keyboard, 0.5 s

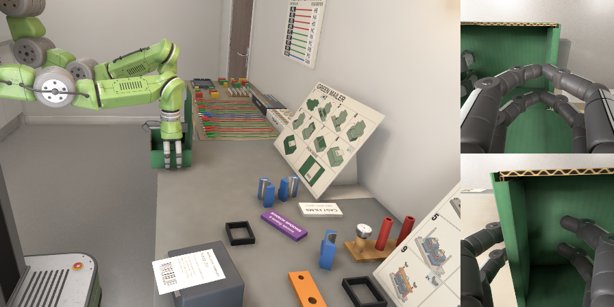R -162 485 980, 3 100 2, -22 -2 98, 51, tips 18 -33 147, 18 34 146, -18 33 146, -18 -33 147. L -203 408 1136, 1 100 0, -20 0 98, 0, tips 19 11 144, 18 -2 143, -18 -2 143, -18 10 144. Base. Camera 1353, 3 41 91, 100 -7 0

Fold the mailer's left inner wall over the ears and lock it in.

R> z3 index 0 -2 0 L> d1 r2 s5 k1 z30 thumb 0 11 2 index 0 -15 3 middle 0 -16 4 ring 0 14 4
